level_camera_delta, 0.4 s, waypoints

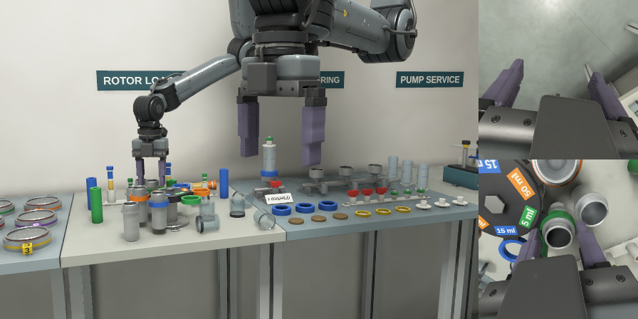R -254 284 1240, 0 100 0, -100 0 5, 51. L 52 93 576, 0 100 0, -72 0 69, 94. Base. Camera 394, 0 18 98, 100 0 0

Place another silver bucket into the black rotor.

R497477506500500500505 L500500500
